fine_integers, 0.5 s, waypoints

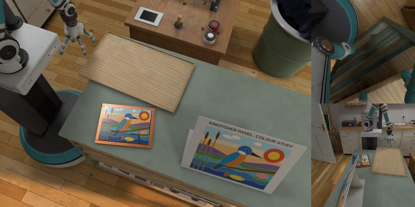R 167 323 40, 0 0 -100, 100 -6 0, 116, tips 0 -34 147, 112 -36 129, 48 66 149, -48 67 149, -112 -36 129. Base. Camera 838 -379 1113, -11 42 -90, 94 35 4
16716,32304,3970,-22821,-21572,47,11595,0,-3445,14659,11209,-3596,12946,4781,6555,14892,-4834,6666,14872,-11199,-3610,12927,0,0,0

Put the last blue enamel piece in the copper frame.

16725,32511,2077,-22807,-21577,40,12731,0,-3427,14643,11204,-3592,12954,5305,7235,14670,-5325,7297,14633,-11202,-3613,12926,1,1,0
